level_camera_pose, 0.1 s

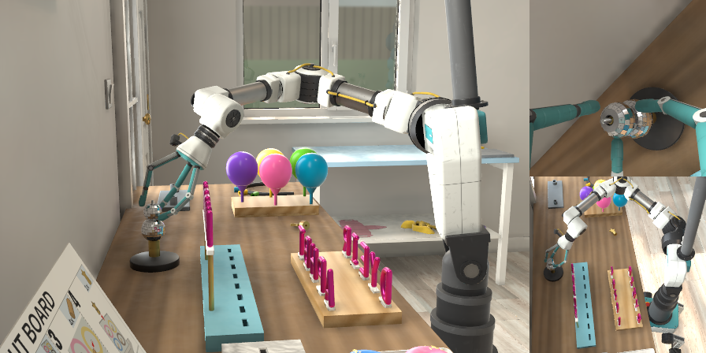R -268 356 1448, -58 78 -25, 71 63 31, 51, tips 0 -32 199, 27 15 199, -28 16 199. Base. Camera 493, 0 19 98, 100 0 0
R433589612442578475571563531051t500500500i500500500m500500500 B500500500

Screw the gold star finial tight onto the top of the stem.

R433589612442578475571563531055t500498500i502502500m499502500
